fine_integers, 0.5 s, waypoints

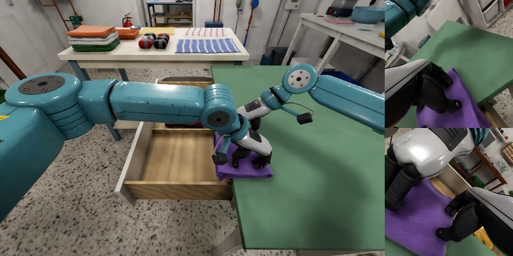R 535 -153 849, 0 0 -100, 4 100 0, 40, tips 15 19 124, 21 74 125, 5 75 125. L 429 -153 848, 0 -1 -100, -3 100 -1, 40, tips 15 -19 124, 21 -74 125, 4 -74 126. Base. Head 0 46. Camera 214 0 1218, 70 0 -72, 0 -100 0
53498,-15275,84871,564,31374,-16,4044,1519,1909,12433,2114,7438,12538,492,7468,12514,42905,-15296,84784,-478,31368,-81,4023,1499,-1914,12445,2090,-7434,12489,416,-7440,12550,0,0,0,16,8004

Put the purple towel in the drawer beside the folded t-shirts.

53497,-14896,84669,553,31375,-6,4154,1516,1919,12454,2116,7552,12557,450,7555,12568,42990,-14966,84595,-471,31391,-16,4132,1510,-1764,12465,2088,-7433,12589,437,-7424,12534,0,12,-1,-8,7995
